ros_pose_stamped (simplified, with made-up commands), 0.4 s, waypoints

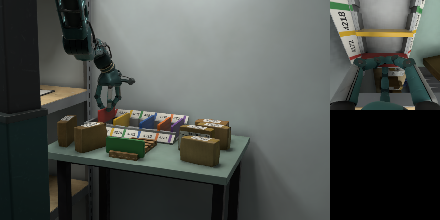R 523 249 85, -3 5 -100, -98 21 4, 5, tips 0 -8 149, 7 4 149, -14 8 152. Base. Camera -704 -906 455, 79 57 -22, 59 -81 2
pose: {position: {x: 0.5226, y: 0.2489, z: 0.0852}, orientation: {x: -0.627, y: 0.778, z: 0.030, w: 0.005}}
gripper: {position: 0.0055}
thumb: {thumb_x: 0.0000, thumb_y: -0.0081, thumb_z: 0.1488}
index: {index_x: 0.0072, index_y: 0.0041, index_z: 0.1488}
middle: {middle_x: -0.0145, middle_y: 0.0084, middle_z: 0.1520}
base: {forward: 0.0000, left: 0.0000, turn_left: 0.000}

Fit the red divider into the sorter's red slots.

pose: {position: {x: 0.5226, y: 0.2489, z: 0.0622}, orientation: {x: -0.627, y: 0.778, z: 0.030, w: 0.005}}
gripper: {position: 0.0000}
thumb: {thumb_x: 0.0000, thumb_y: 0.0007, thumb_z: 0.1436}
index: {index_x: -0.0051, index_y: -0.0035, index_z: 0.1401}
middle: {middle_x: 0.0061, middle_y: -0.0040, middle_z: 0.1391}
base: {forward: 0.0009, left: 0.0000, turn_left: 0.000}
